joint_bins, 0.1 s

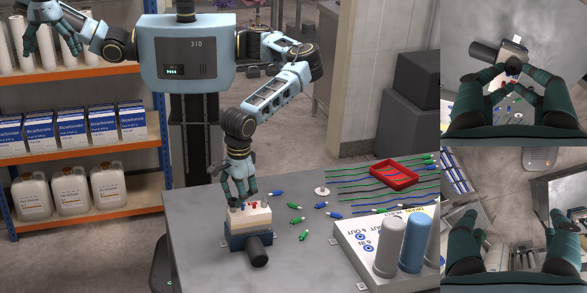R joints 167 58 -130 96 -51 116 123, 362 -331 490, 0 0 -100, 0 100 0, 112, tips 19 -66 131, 19 66 131, -19 66 131, -19 -66 131. L joints 98 31 -109 76 -80 77 -101, 557 169 147, 0 0 -100, -81 -59 0, 21, tips 18 18 130, 19 -19 131, -19 -5 127, -19 6 127. Torso joints 770. Base. Camera 1599 171 908, -86 -4 -50, -3 100 -2

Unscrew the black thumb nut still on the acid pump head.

128 128 128 128 128 128 128 255 128 128 128 128 128 128 128 128 128 128 128 128 130 126 125 129 131 126 175 15 128 128 128 128 128 128 128 128 128 128 128 128 128 128 128 128
